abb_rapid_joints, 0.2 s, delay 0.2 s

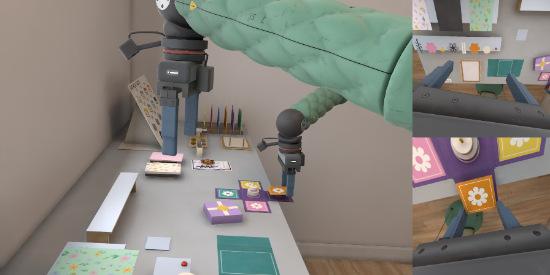R joints 112 55 -112 124 -79 82 -127, 622 -235 31, -6 -1 -100, 22 -98 0, 61. L joints 125 47 -106 86 112 -102 37, 816 349 325, 0 0 -100, 0 -100 0, 110. Torso joints 478. Base. Camera 661 925 490, 19 -95 -27, -98 -21 6
T_ROB_R: MoveAbsJ [112.4,55.0,-111.9,123.8,-79.0,82.2,-127.2], vmax, fine, tool0;
T_ROB_R: g_MoveTo 61.5;
T_ROB_L: MoveAbsJ [124.7,47.5,-105.7,85.8,112.0,-101.8,37.4], vmax, fine, tool0;
T_ROB_L: g_MoveTo 110.0;
Set_torso [477.6];
Set_base [0.0,0.0,0.0];

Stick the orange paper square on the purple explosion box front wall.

T_ROB_R: MoveAbsJ [111.7,55.2,-113.0,124.1,-79.8,81.0,-127.2], vmax, fine, tool0;
T_ROB_R: g_MoveTo 76.5;
